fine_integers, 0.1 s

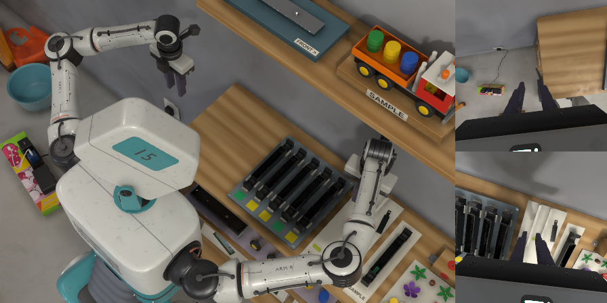R 554 -326 74, -1 0 -100, 19 -98 0, 23. L 438 281 132, 0 0 -100, 3 -100 0, 35. Base. Camera -254 -656 1734, 35 37 -86, 70 -71 -2
55438,-32639,7380,-31235,-2961,100,2336,43823,28113,13234,31364,502,13,3453,0,0,0

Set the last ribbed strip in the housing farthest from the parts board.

56696,-37315,7042,-31246,-3366,-28,2336,43818,28125,13214,31368,504,8,3453,27,8,3
